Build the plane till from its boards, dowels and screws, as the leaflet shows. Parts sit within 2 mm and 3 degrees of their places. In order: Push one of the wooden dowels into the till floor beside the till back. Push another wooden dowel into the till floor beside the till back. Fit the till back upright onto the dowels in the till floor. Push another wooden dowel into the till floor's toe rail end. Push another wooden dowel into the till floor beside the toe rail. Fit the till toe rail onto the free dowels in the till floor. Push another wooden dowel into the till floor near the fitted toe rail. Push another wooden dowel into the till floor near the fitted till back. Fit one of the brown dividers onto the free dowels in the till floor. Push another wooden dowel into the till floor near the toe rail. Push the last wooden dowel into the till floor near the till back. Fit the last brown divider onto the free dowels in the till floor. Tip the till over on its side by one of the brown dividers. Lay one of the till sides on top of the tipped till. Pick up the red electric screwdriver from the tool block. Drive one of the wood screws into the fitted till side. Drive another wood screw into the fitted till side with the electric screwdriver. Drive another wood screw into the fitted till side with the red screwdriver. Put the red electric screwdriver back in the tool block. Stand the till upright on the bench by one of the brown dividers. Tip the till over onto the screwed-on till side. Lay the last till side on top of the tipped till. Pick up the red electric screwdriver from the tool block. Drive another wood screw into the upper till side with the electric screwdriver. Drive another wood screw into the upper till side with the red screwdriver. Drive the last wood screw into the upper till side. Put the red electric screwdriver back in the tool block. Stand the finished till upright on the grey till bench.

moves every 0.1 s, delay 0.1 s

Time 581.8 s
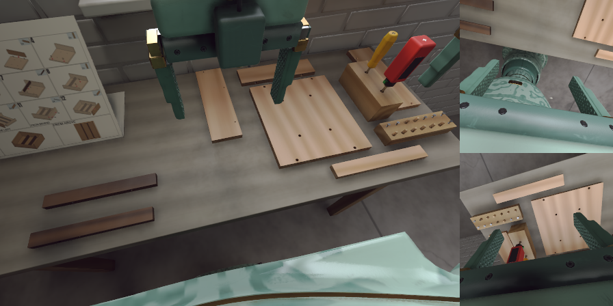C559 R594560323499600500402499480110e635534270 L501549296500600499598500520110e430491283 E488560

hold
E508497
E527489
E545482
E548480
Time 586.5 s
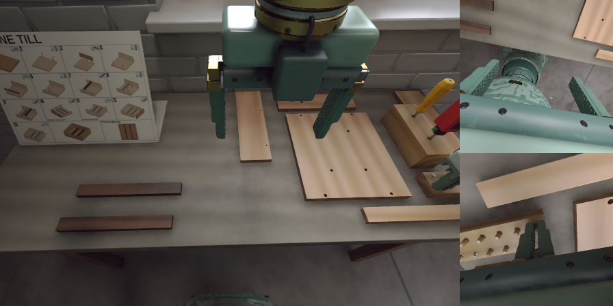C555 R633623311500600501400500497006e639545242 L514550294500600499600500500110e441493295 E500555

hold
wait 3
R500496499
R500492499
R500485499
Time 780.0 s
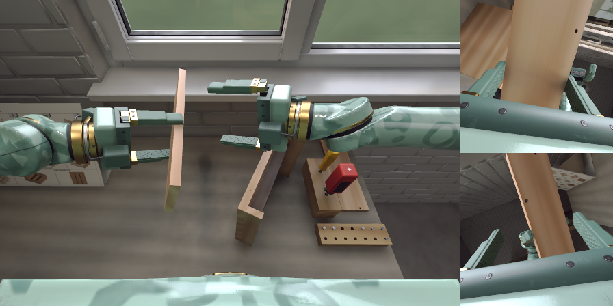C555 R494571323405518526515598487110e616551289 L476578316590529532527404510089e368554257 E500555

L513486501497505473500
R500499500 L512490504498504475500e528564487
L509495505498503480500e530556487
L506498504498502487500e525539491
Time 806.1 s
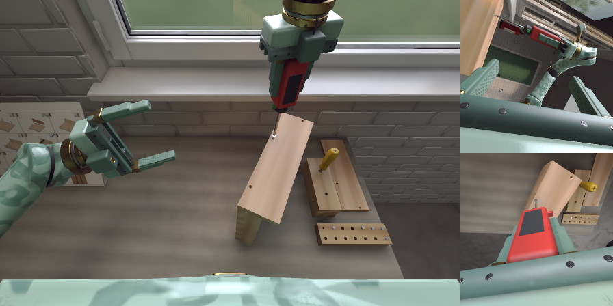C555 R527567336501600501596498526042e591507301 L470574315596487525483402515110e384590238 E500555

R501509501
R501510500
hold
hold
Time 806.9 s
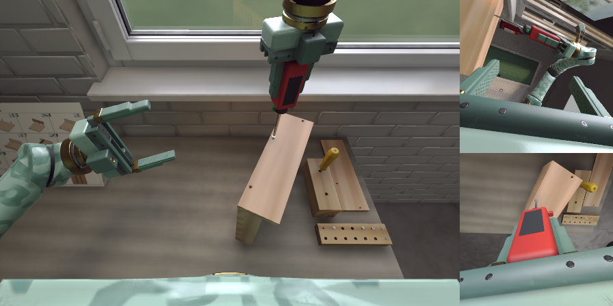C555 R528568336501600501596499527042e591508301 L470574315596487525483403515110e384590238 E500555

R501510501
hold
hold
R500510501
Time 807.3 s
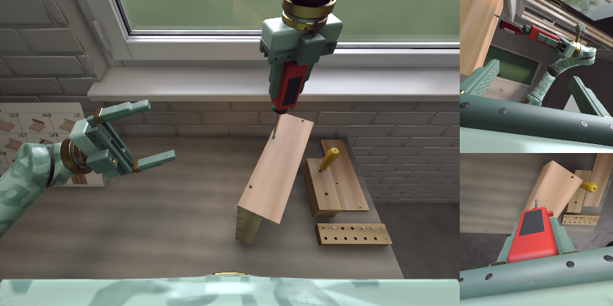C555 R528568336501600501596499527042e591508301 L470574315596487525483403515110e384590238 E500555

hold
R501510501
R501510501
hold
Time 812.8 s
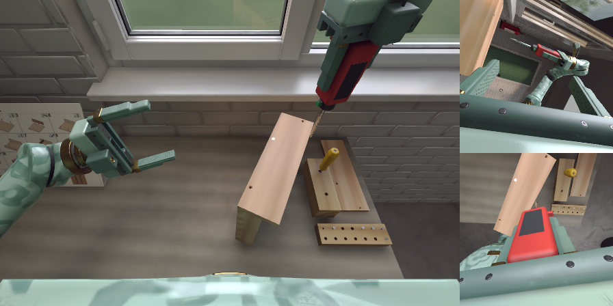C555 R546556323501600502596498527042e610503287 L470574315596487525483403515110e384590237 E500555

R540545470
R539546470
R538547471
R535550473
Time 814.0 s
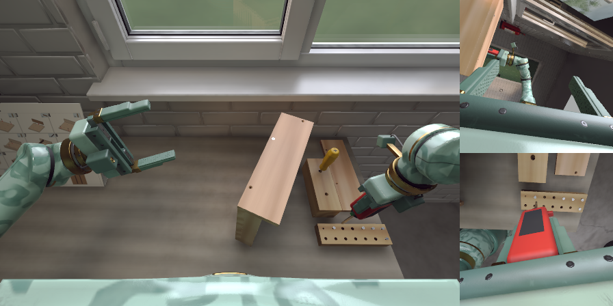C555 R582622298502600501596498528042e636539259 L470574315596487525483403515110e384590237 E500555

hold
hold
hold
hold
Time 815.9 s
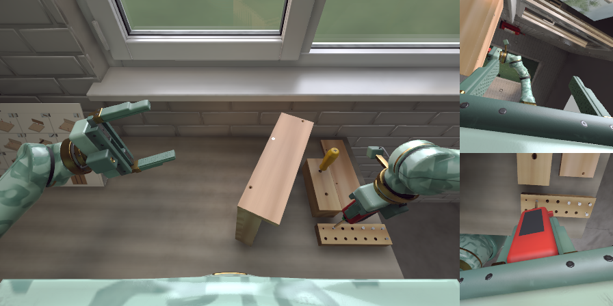C555 R581630298500600501596500528042e635542262 L470574315596487525483403515110e384590237 E500555

R500500499
R501502499500500499500
R501504500
R500505500
R500505499
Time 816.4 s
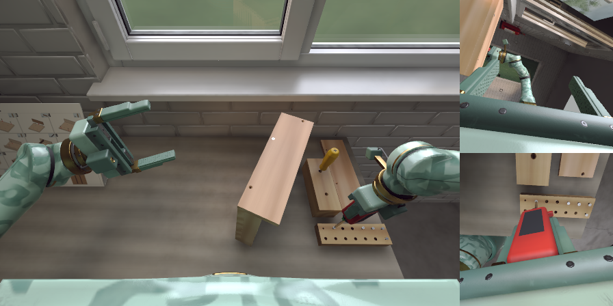C555 R581631298501600501596499528042e635542262 L470574315596487525483403515110e384590237 E500555

R500505499
hold
hold
R501504499
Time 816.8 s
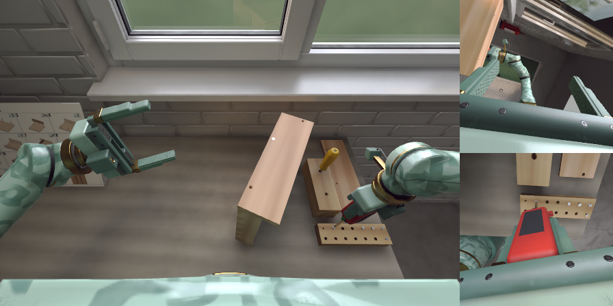C555 R581632298501600501596499528042e635542263 L470574315596487525483403515110e384590237 E500555

hold
hold
hold
R501504499499500500500
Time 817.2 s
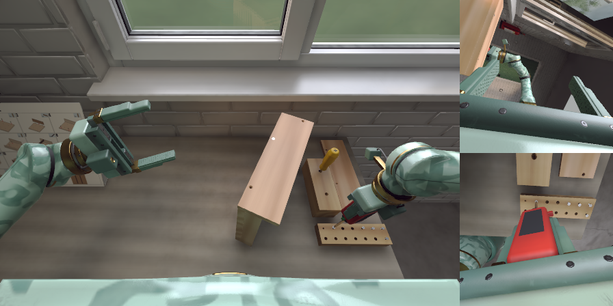C555 R581632298501600501596499528042e635542263 L470574315596487525483403515110e384590237 E500555

R501503499
R501501499
R500498499
R500493499
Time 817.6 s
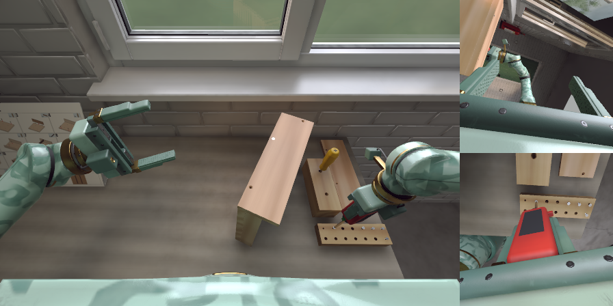C555 R581632298501600501596499528042e635542263 L470574315596487525483403515110e384590237 E500555

R500488500
R500486500
R500485500
R500484500
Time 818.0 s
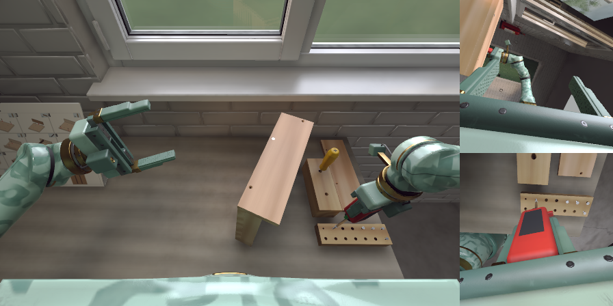C555 R581627298501600501596499528042e635541261 L470574315596487525483403515110e384590237 E500555

R500484500
R500486499
R499490499
hold
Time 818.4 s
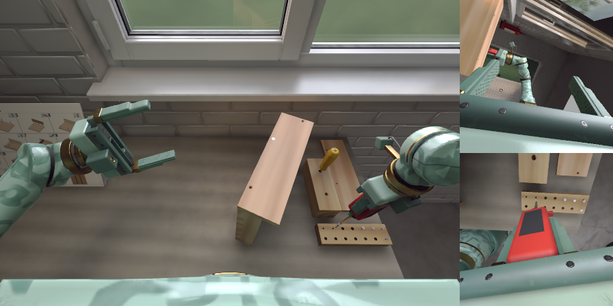C555 R581621298501600501596499528042e636539259 L470574315596487525483403515110e384590237 E500555

R500498500
hold
hold
R499493502
R497486505
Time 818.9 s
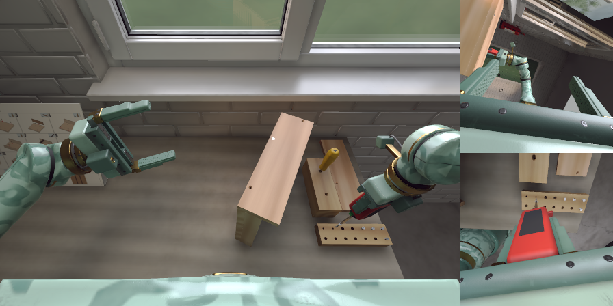C555 R581621298501600500596499528042e636539258 L470574315596487525483403515110e384590237 E500555

R494474510
R491464514
R489453519e495479515
R487447522
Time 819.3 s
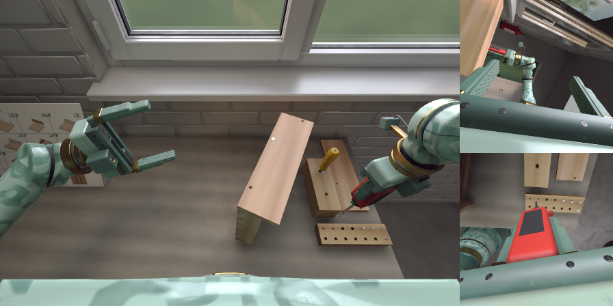C555 R578609303501600501596499528042e636536260 L470574315596487525483403515110e384590237 E500555

R485443526
R483443528
R482443530
R481445532
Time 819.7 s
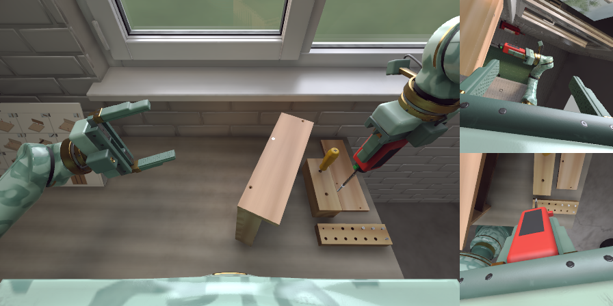C555 R572585314501600500596499528042e631525269 L470574315596487525483403515110e384590237 E500555

R479448535
R477451538
R476458541501500500500e467472527
R475466543e463476528
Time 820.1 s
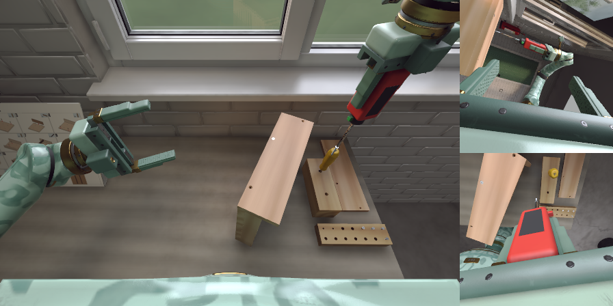C555 R563564329501600500596499528042e620513281 L470574315596487525483403515110e384590237 E500555

R475477543e462485528
R476486542e463494527
R482494533e471499521
R488498523e480501514
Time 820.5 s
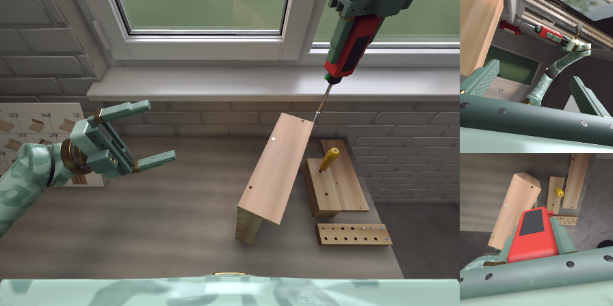C555 R551555348501600500596499528042e601506294 L470574315596487525483403515110e384590237 E500555

R495500511e491500505
Re498501501
hold
R501500499
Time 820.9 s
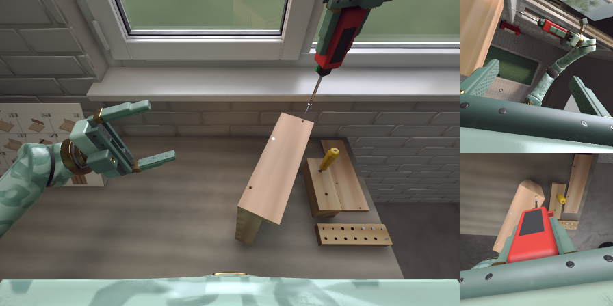C555 R550555351500600501596499528042e598506296 L470574315596487525483403515110e384590237 E500555

hold
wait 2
R501500498
hold
hold
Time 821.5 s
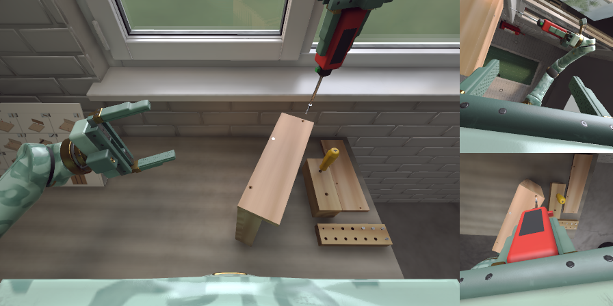C555 R550556350501600501596499528042e599506296 L470574315596487525483403515110e384590237 E500555

hold
R500501500
R499504500
R499507500
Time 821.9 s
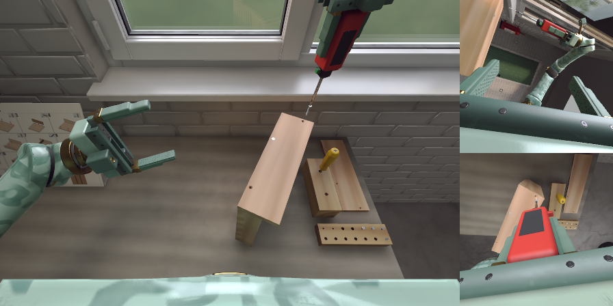C555 R550556351501600501596499528042e599506296 L470574315596487525483403515110e384590237 E500555

R499509500
R500508500
R500506500
R500502500
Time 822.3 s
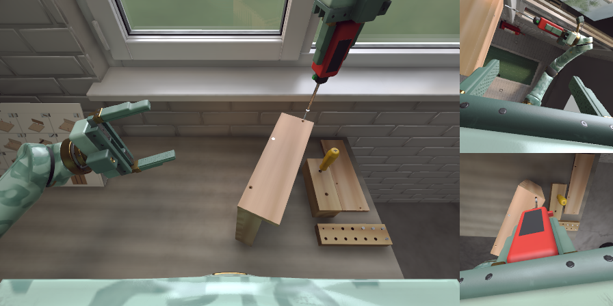C555 R550560351501600501596499528042e599509297 L470574315596487525483403515110e384590237 E500555

hold
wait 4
R499498499
hold
hold
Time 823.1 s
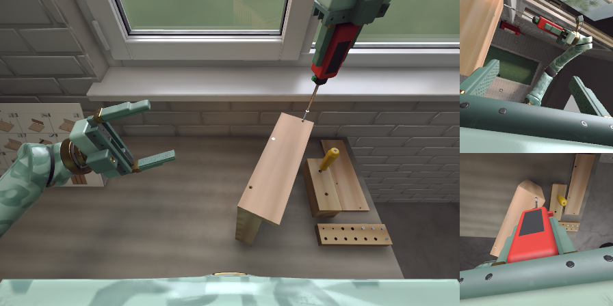C555 R550561351501600501596499528042e599509297 L470574315596487525483403515110e384590237 E500555

hold
R501500500
R501502500500500501500
R501504499
R500506499
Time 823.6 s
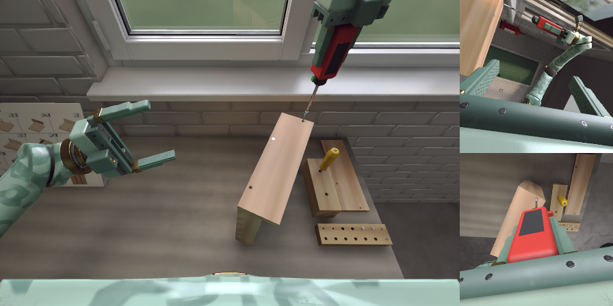C555 R550562351500600501596500528042e600510297 L470574315596487525483403515110e384590237 E500555

R500507499
R500508500
R500506500
R500504499
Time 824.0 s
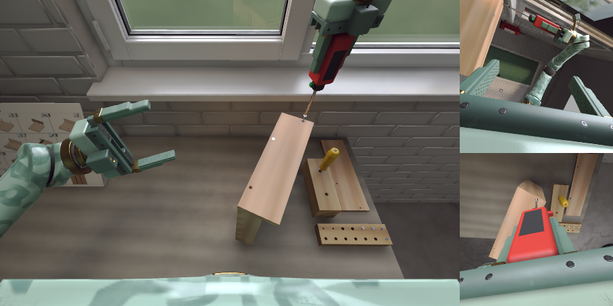C555 R550565351500600501596500528042e600512298 L470574315596487525483403515110e384590237 E500555

R500502499
hold
hold
hold
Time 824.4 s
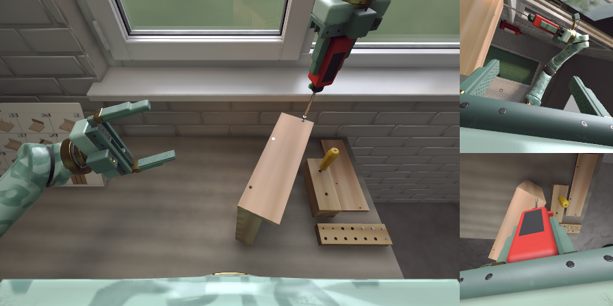C555 R550566351500600501596500528042e601512298 L470574315596487525483403515110e384590237 E500555

R500502500
R500504500
R500507500
R500509499
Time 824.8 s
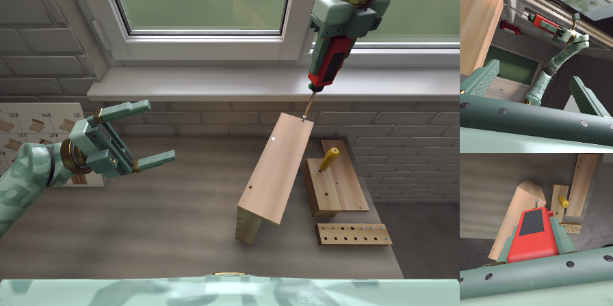C555 R550566351500600501596500528042e601512298 L470574315596487525483403515110e384590237 E500555

R501510500
R501510500
hold
R500511500
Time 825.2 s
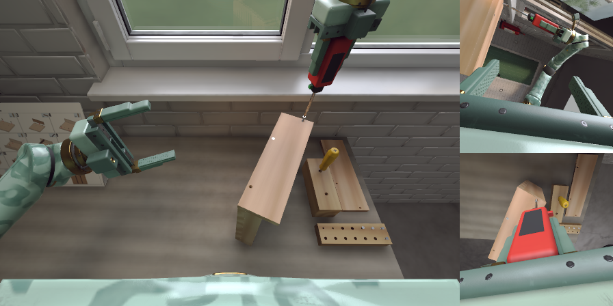C555 R550566351500600502596499528042e601513298 L470574315596487525483403515110e384590238 E500555

hold
hold
hold
hold
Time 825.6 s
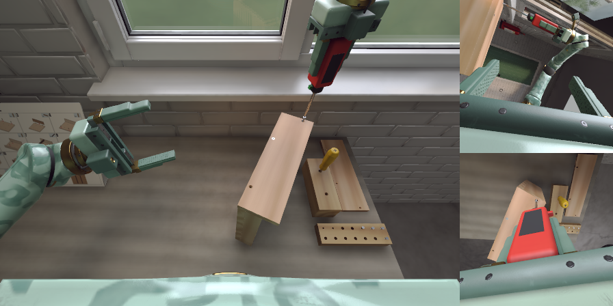C555 R550567351501600502596499528042e601513299 L470574315596487525483403515110e384590238 E500555

R501510500
R500510500
R500510500
R500510501
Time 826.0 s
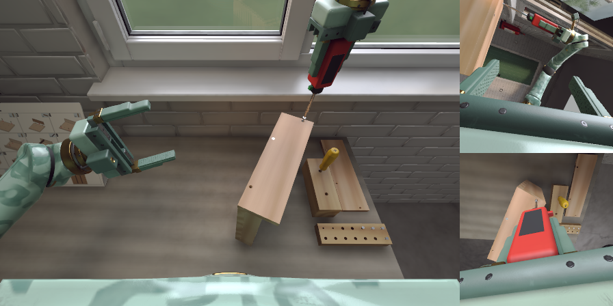C555 R550567351500600502596499528042e601513299 L470574315596487525483403515110e384590238 E500555

R500510501
R500510500
R500510500
R500510500
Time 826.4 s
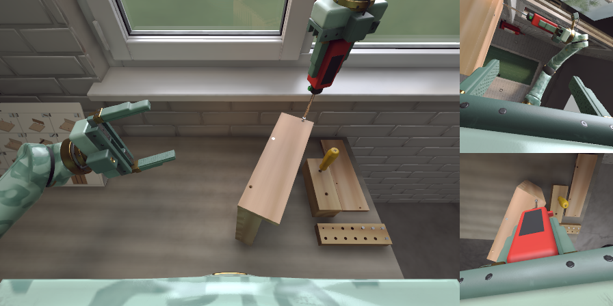C555 R550567351501600502596499529042e601513299 L470574315596487525483403515110e384590238 E500555

R500510501
R500510501
R500510500
R500510500
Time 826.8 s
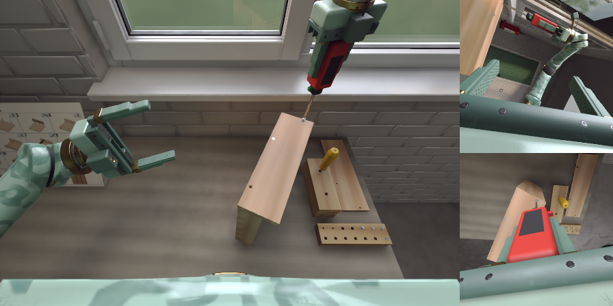C555 R550568351501600501596499529042e601513299 L470574315596487525483403515110e384590238 E500555

R501511500
hold
hold
hold
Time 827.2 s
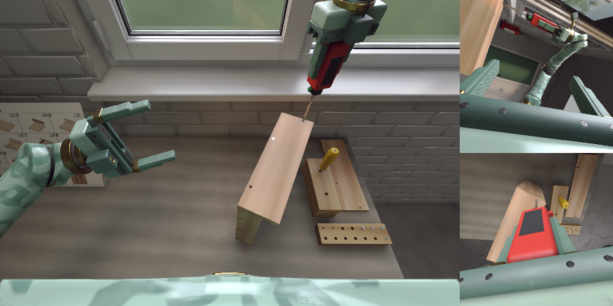C555 R550568351500600502596499529042e601514299 L470574315596487525483403515110e384590238 E500555

R500510501
R500511501
hold
hold
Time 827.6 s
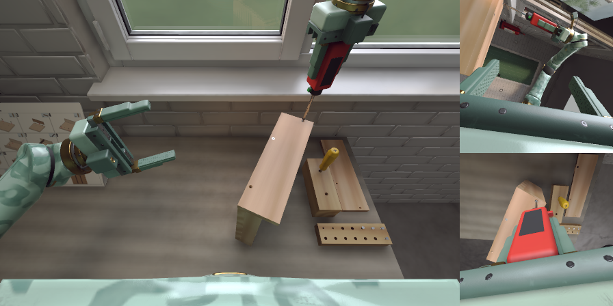C554 R550568352500600501596499529042e601514299 L470574315596487525483403515110e384590238 E500555

hold
R500511500
hold
hold
